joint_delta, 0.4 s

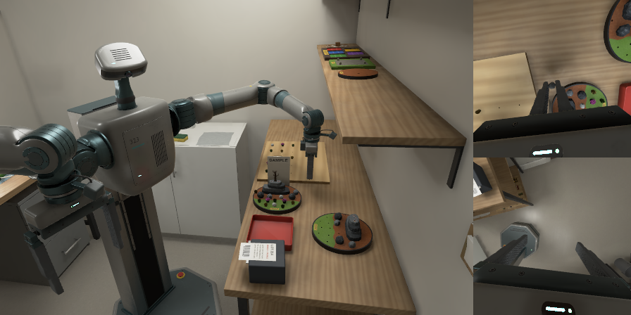R joints -9 120 20 118 -60 84 -146, 433 -443 322, 0 0 -100, 0 -100 0, 128. L joints 96 71 -103 102 90 -83 53, 544 492 87, -1 0 -100, 37 -93 -1, 18. Torso joints 718. Base. Camera 975 -660 780, -52 73 -44, 83 55 -6

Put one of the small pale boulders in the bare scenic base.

R501499499500500500500500 L501336500405527509556497 B500500500
